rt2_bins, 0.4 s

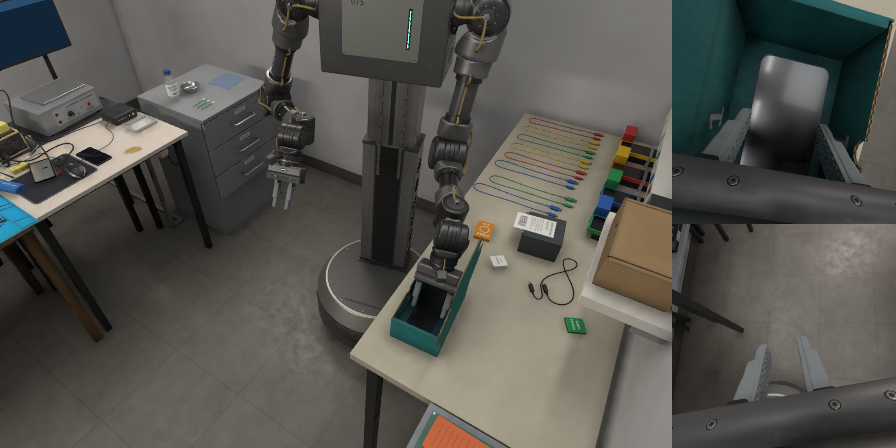R 385 -219 134, 57 0 -82, 0 -100 0, 30. L 541 282 40, 40 -6 -91, -16 -99 0, 69. Base. Camera 1287 326 997, -68 -28 -68, -36 93 -2

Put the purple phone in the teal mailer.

0 128 128 128 128 128 128 186 128 128 113 128 128 128 117 128 128 128
